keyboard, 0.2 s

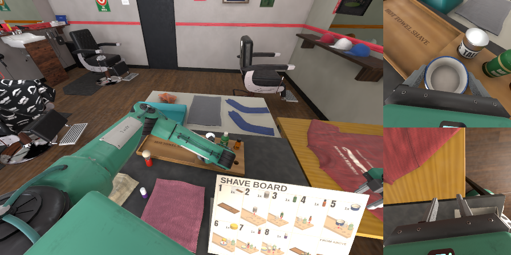R 646 560 234, 0 100 0, -6 0 -100, 45. L 89 651 520, -25 69 68, 94 1 34, 96. Base. Head 27 41. Camera 698, 0 66 75, 100 0 0

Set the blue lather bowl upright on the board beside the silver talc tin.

L> z14
